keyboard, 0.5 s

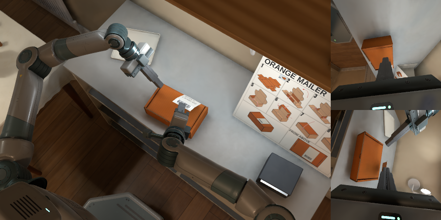R -41 1086 468, 12 58 80, 34 -79 52, 0. L -128 1133 588, 48 82 -31, 54 0 84, 0. Base. Camera 1263, -8 92 39, 100 9 0

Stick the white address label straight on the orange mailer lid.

R> a10 f2 w10 x1
